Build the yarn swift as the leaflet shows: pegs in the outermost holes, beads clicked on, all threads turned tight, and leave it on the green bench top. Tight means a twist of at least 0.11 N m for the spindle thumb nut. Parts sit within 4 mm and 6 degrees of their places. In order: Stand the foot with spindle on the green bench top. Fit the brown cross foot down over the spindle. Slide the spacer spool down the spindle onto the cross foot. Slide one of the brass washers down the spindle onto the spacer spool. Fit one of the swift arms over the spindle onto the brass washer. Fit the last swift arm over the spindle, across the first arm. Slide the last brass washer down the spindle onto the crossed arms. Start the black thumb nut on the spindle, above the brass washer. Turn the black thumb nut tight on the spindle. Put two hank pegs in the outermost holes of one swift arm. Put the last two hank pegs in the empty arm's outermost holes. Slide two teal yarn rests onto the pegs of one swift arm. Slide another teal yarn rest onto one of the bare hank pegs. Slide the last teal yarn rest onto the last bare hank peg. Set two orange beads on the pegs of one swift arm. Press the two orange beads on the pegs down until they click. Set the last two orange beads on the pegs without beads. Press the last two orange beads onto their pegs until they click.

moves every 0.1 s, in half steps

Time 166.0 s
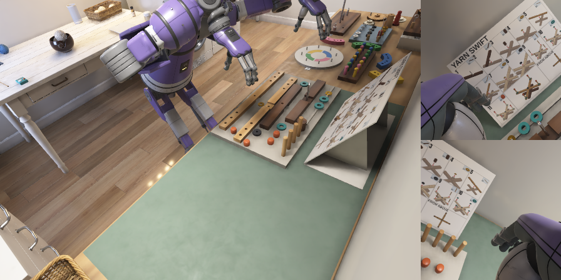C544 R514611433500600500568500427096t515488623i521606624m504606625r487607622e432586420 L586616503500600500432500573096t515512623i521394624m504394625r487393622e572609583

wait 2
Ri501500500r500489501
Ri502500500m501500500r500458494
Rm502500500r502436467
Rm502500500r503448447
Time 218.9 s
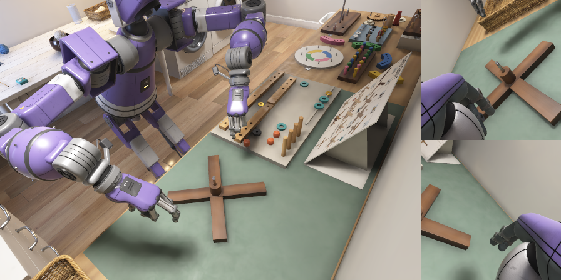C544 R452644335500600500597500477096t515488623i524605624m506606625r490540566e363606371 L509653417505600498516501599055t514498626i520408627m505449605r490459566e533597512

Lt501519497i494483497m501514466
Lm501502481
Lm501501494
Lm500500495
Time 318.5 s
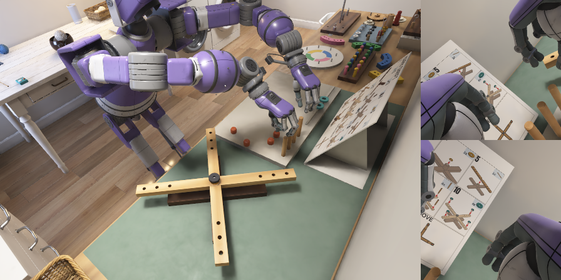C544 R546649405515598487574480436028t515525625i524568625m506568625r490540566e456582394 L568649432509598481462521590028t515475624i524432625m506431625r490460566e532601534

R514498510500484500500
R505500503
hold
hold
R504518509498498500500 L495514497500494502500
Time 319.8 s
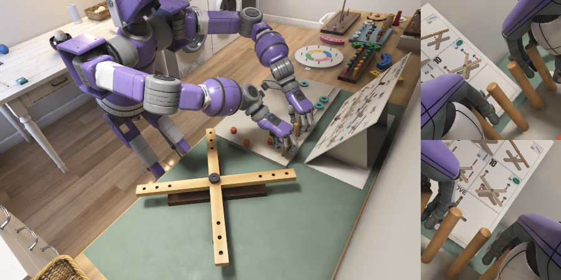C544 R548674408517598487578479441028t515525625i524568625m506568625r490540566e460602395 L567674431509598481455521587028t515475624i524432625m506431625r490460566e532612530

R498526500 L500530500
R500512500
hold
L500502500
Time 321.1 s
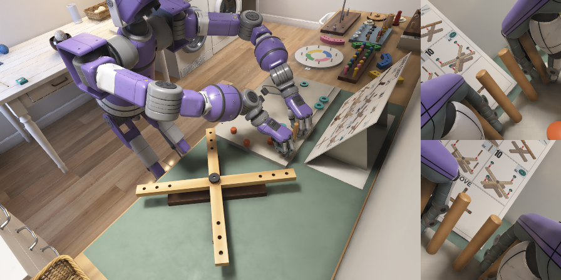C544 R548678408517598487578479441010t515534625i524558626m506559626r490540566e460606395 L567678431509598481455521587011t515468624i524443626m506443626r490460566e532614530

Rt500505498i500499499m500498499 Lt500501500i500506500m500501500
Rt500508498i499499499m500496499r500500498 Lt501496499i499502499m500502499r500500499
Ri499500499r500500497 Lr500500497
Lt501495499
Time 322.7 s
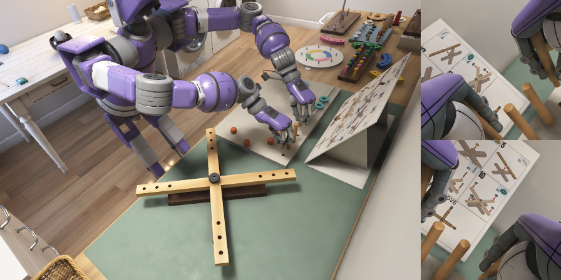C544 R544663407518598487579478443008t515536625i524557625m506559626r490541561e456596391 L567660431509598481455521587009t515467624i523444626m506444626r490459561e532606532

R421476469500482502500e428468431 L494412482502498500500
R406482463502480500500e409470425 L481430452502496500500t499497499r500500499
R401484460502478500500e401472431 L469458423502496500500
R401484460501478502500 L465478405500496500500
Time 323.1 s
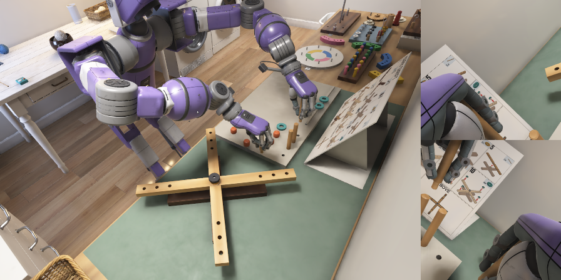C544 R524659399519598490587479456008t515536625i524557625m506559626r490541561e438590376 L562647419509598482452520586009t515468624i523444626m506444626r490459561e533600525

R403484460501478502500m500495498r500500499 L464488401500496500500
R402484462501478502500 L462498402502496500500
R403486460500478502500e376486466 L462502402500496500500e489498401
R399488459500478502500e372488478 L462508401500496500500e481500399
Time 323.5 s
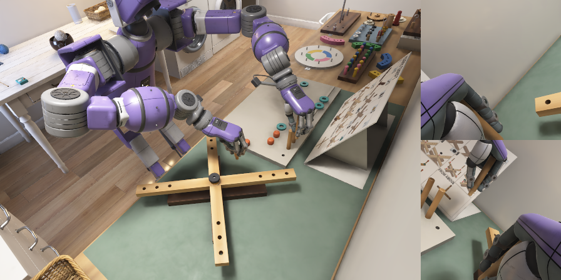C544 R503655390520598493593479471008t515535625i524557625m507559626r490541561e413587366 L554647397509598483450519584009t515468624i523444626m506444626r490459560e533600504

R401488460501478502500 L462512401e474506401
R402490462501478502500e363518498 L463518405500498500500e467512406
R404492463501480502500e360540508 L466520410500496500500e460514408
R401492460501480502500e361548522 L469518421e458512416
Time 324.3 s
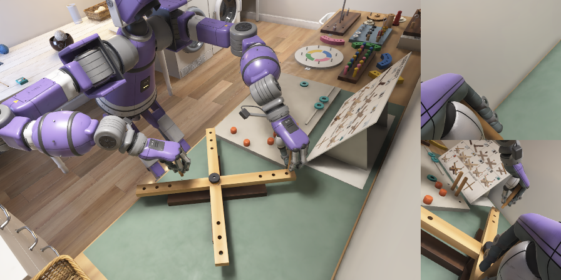C544 R461652374520598500598480501008t515535625i524557625m507559626r490541561e356601374 L544652371509598485447518583009t515468624i523444626m506444626r490459560e520603474

R403500460500478502500
R401500460500476502500
R403500460500476502500t501506498i499499500
R420500466501482502500e467524535
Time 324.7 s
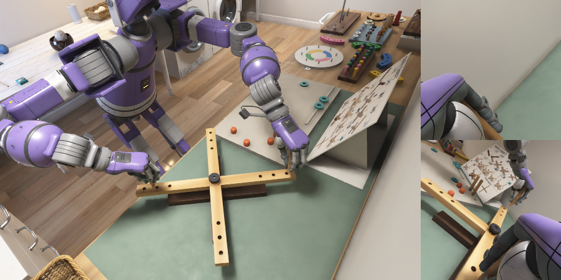C544 R440652366520598503596480517008t516536625i524557625m507559626r490541561e341608386 L544652371509598484447518583009t515468624i523444626m506444626r490459560e521603474

R442500476501486502500e482522523
R468502486e494508509
R489500495e500502502
R498502500e500502500
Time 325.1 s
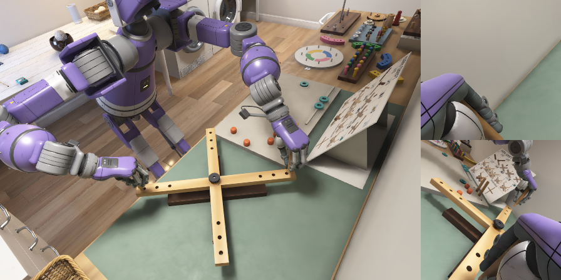C544 R434651363519598504596481521008t516536625i524558625m507559626r490541561e339611390 L544652371509598485447518583009t515468624i523444626m506444626r490459560e520603474

Re500496498
R500502500500500502500
hold
hold
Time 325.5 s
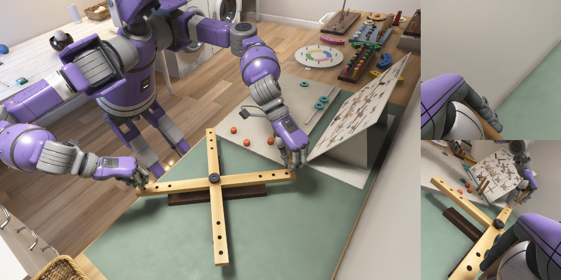C544 R434652363518598504596481521008t516536625i524558625m507559626r490541561e339610389 L544652371509598484447518583009t515468624i523444626m506444626r490459560e521603474

hold
R490508514 L491508512
R483516529499500498500 L482516523
R487518528 L489520522
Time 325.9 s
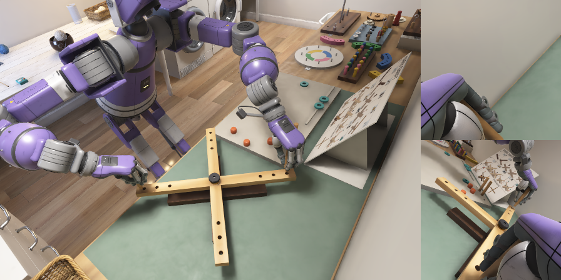C544 R432654367519598504596481521008t516536625i524558625m507559626r490541561e337612392 L542654374510598484447518583009t515468624i523444626m506444626r490459560e522604477

R496518518 L498518510
R501512506 L501512502500500500500
R501506502t499505499
hold
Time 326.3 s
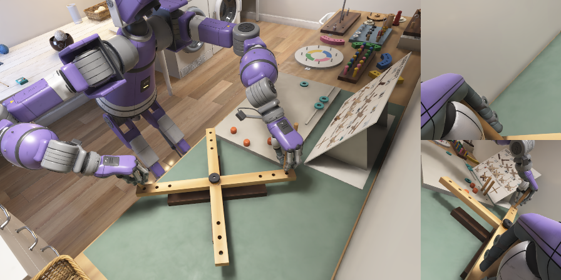C544 R432656369519598504596481521008t516535625i524558625m507559626r490541561e336612394 L542656375510598484447518583009t515468624i523444626m506444626r490459560e523605478

hold
R507506497 L505508495
R513514497498500500500 L510514492
L508512494
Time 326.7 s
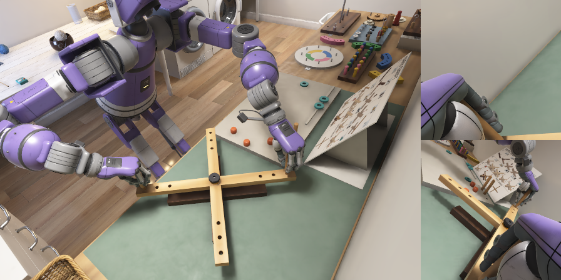C544 R433658368519598503596481522008t516535625i524557625m507559626r490541561e336612393 L543658374510598484447518583009t515468624i523444626m506444626r490459560e522606477

R502504500 L502504499
R500504500 L500504502
R500508500 L500508502
R500514500e500508502 L500516500
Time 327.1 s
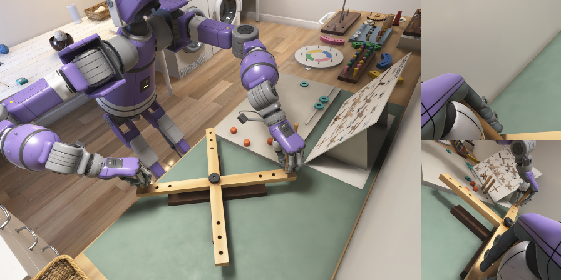C544 R433659368519598503596481522008t516535625i523557625m507559626r490541561e336611393 L543659374510598484447519583009t515468624i523444626m506444626r490459560e522607477

R500520500 L500522500
R500516498 L500516500
hold
R500508500 L500510498500500500500
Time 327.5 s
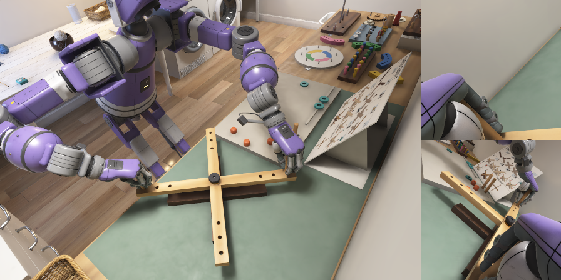C544 R433660368520598503596480522008t516535625i523557625m507559626r490541561e337612393 L543660374510598484447519583009t514467624i523444626m506444626r490459560e522608477

hold
hold
R500512498 L502518500
R500518498 L502530500
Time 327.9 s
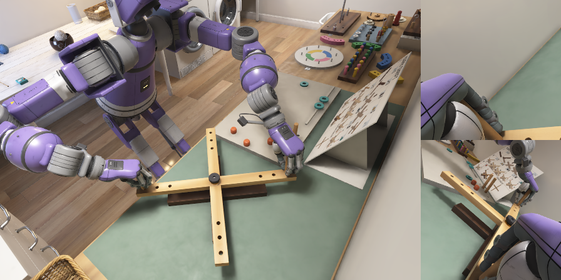C544 R433661369520598503596480522008t516535625i523558625m507559626r490541561e337612393 L543661374510598484447519583009t514467624i523444626m506444626r490459560e522609477

R500522498 L500536500
R500522498 L500536500
R501522496 L502536500
R503524497t500506498i500497499m500497498 L502532500e499506498
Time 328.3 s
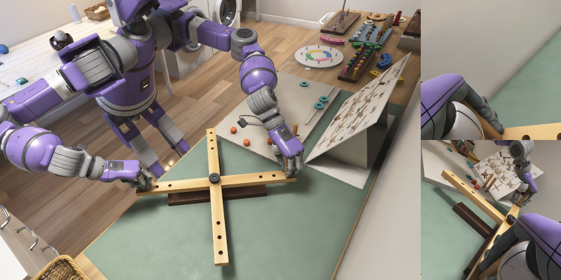C544 R433662369520598502596480522008t516536625i524558626m507559626r490541561e337612392 L543663374510598483447520583008t514466623i524443626m506442626r490459560e522610477

R503522497 L502524500
R503518497 L502516500
R503508497 L502508499
R502498499t500504499i499498499m499497499 L502502499t501499500m500502499
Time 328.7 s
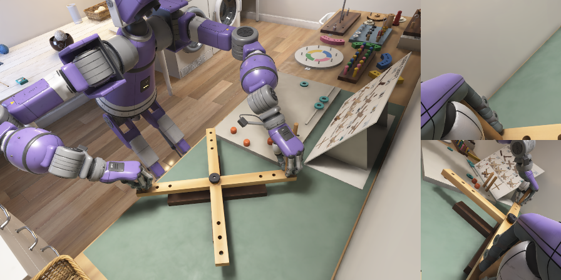C544 R433662368519598503596481522008t516536625i524558625m507559625r490541561e337612392 L543662374510598484447519583008t514467624i523444626m506443626r490459560e522609477

Rt500502500i500499500m500499500 L500500500t500499500i500501500m500501500
R500498500t500500499i500501500m500501500 Lt500499499i500499500m500499500
R500500500t500499500i500502500m501502500 Lt500500499i500498500m500498500
Rt500499500i500503500m500503500 Lt500501500i500497500m500497500
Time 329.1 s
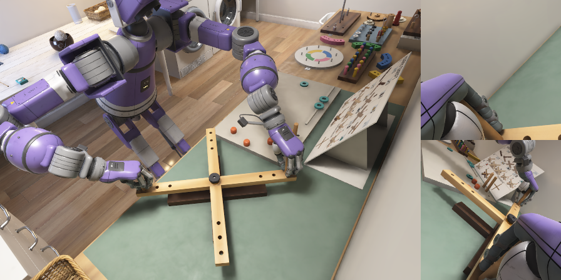C544 R433662368519598503596481522011t516534625i524559625m507561626r490541561e337612392 L543662375510598484447519583011t514468623i524442626m506441626r490459560e522609477

Rt500498500i500503500m500503500 Lt500502500i500497500m500497500
Rt500494500i500506500m500505500r500500501 Lt500506501i500493500m500493500r500500501
Rt499491500i500509500m500508500r500499503 Lt500509500i500489499m500490499r500501503
Rm500506500r500499504 Lt501507500r500501504
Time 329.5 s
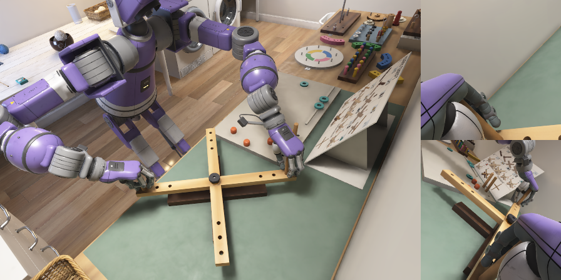C544 R433662368519598503596480522024t515528625i524567625m507568626r490540562e337612392 L543662375510598484447519583025t514473624i524434625m506433625r490459562e522608477

Rt499494500r500499504 Li500495500r500501504
Rt500496500 Lt501502501m500499500
Lt500500501
R500498500t500497500 L500498500r500500501
R500480500t500497500 L500482498t500499500
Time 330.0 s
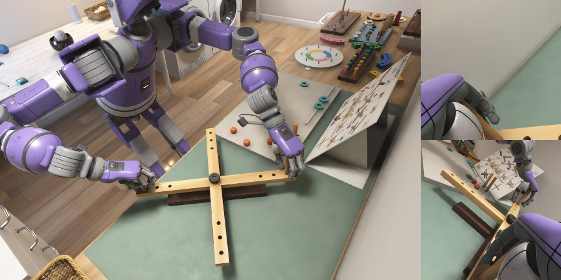C544 R433661368519598503596481522030t515524624i524569625m507569626r490540565e337612392 L543662375510598484447519583031t515476625i524431626m506431625r490460565e522608477

R500462500t500499500 L500462498
R500446500t500501500 L500444500
R500438500e502502499 L500436502
R500436500e503502497 L500436500
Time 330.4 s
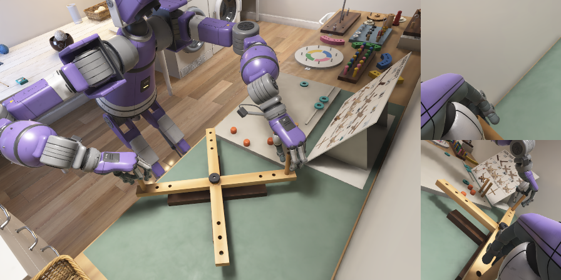C544 R433651368519598503596481522031t515524624i524569625m507569626r490540566e336612393 L543651375510598484447519583030t515476624i524431626m506431625r490460566e523603478

R500434500e505500495 L500434498e500460500
R500436498e509496490 L502436500e500462502
R501434494e510492486 L504432501e498462500
R502444492 L507446506
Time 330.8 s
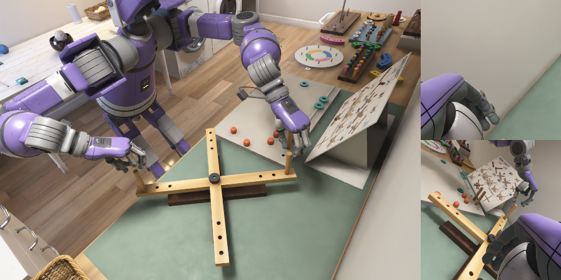C544 R433638368519598502596481522031t515524624i524569625m507570626r490540566e338611391 L544639375510598484447519583030t515476624i524431626m506431625r490460566e523595478

R502454492 L507454506
R503474495 L507474504
hold
hold
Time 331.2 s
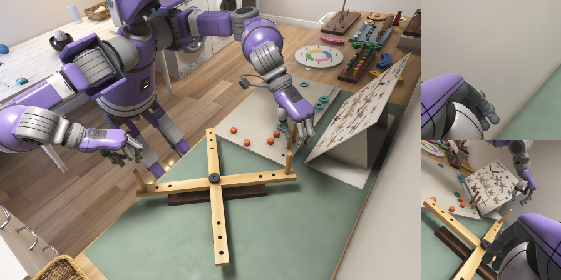C544 R434630367519598503596481522031t515524624i524569625m507570626r490540566e340609389 L545631375510598484447519583030t515476624i524431626m506431625r490460566e523592479

L498500500
R504500501t500501500i499499500m499499500 L501502504t500499500i500501500
R524502510500502500500 L510508525m500501500
R551504520500506500500i500499500 L523514549
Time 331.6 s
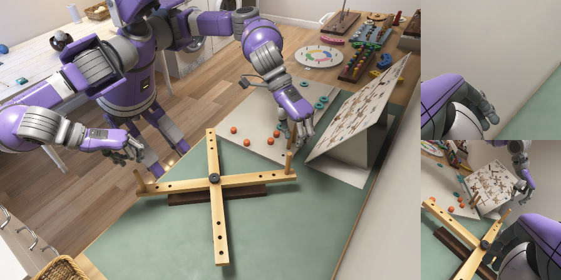C544 R436630367519598503596480521029t515525624i523569625m506569626r490540566e340609388 L546631377510598484447519583029t515475624i524431626m506431625r490460566e524593481

R577506531500510500500 L537520577
R594506537500512498500 L544526593e536510591
R599506540500512498500 L544530599500500500500e531510596
R601508541500512498500 L544528599e524512598
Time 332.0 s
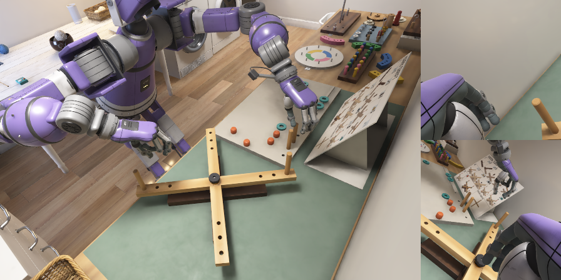C544 R452631373520598502597480514029t515525624i524568625m506569626r490540566e350601379 L553635393510598484447519583028t515475624i524432626m506432625r490460566e531595500

R599508540500512498500 L543528597500500500500e517516594
R599506540500512498500 L545528597500500500500e509516591
R603506541500514498500 L545526597e503514593
R602510539500514498500 L545528597500500500500e498514588
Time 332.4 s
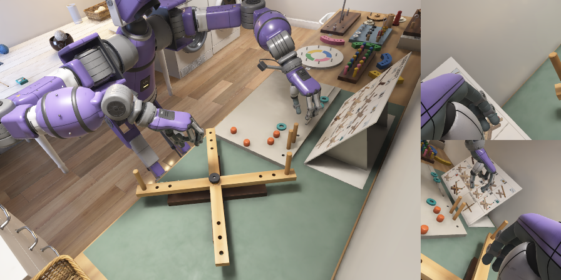C544 R476633383520598500598480504029t515525624i524568625m506569626r490540566e369593368 L564642417511598483447520583028t515475624i524432626m506432625r490460566e534598520

R602514539500514500500e615464474 L544530599500500500500e492514586
R600512538499512498500e618468481 L542524592e490510576
R602514539499512498500e621478492 L536524581500500500500e487508565
R600516536500514498500e619490500 L527516560
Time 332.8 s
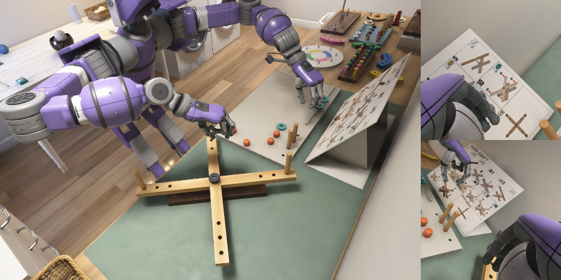C544 R498636392520598499598480495029t515525624i524568625m506569626r490540566e395586364 L573647437511598482447521582028t515475624i524432626m506432625r490460566e531601536

R598518536500514498500e619496510 L515510532
R600518536499514498500
R602522537498514500500
R600522536500514500500
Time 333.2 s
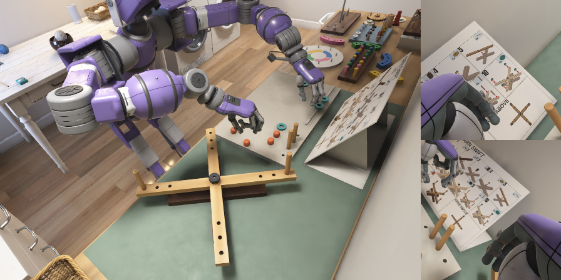C544 R519640400520598497597480486029t515525624i524568625m506569626r490540566e420587368 L575649441511598483447521583028t515475624i524432626m506432625r490460566e531601539

R598524538500514498500e605512541
R598522536499514498500
R598520536499512498500
R596522535499512498500
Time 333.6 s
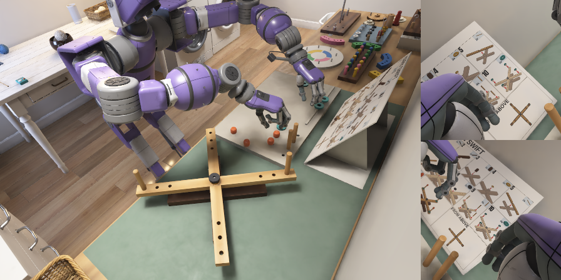C544 R541645408520598495595479477029t515525624i524568625m506569626r490540566e443590379 L575649441511598483447521583028t515475624i524432626m506432625r490460566e531601539

R580520527499512498500e571518558
R559514520500508498500e551510547
R533504510e528506527
R510502500498502500500
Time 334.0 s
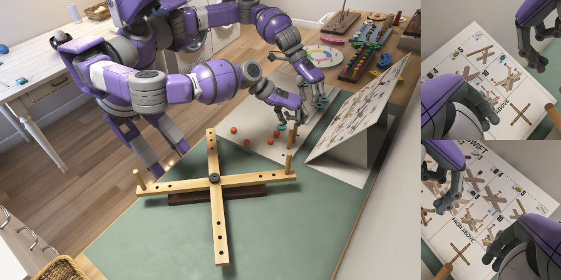C544 R554648414520598494594479472029t515525624i524568625m506569626r490540566e454593389 L575649441511598483447521583028t515475624i524432626m506432625r490460566e531601539

hold
hold
R501512506500508500500
R503528515500516500500
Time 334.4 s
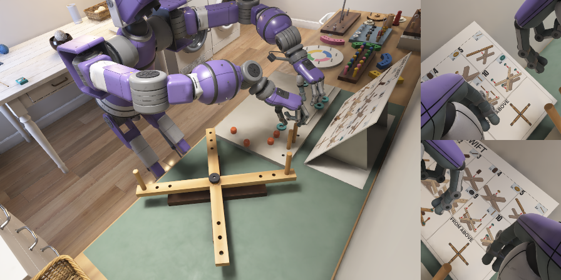C544 R554649413520598493593479470029t515525624i524568625m506569626r490540566e455594390 L575649441511598483447521583028t515475624i524432626m506432625r490460566e531601539

R503550515500514500500
R503566507500508500500
R501576502e508544510
R500576500e506538510
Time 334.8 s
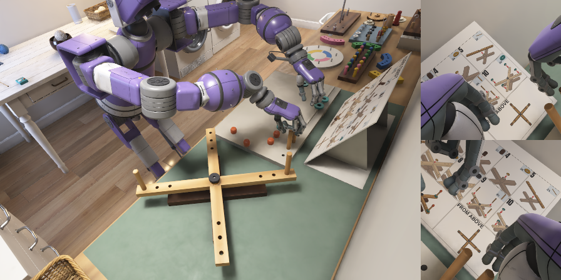C544 R554663416519598492590479462029t515525624i524568625m506569626r490540566e458602393 L575649441511598483447521583028t515475624i524432626m506432625r490460566e531601539

R500570500
R500564502
R500548500
R500530498
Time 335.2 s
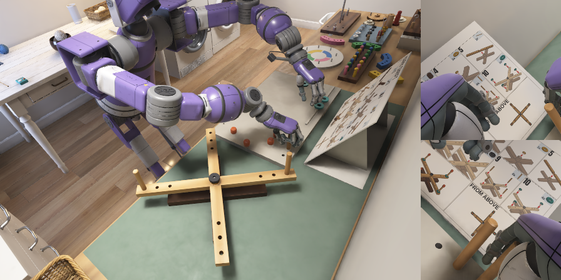C544 R554675416519598492590479463029t515525624i524568625m506569626r490540566e459610395 L575649441511598483447521583028t515475624i524432626m506432625r490460566e531601539

R500514500
hold
hold
Rt500503500i500497500m500497500
Rt500505500i500495500m500494500
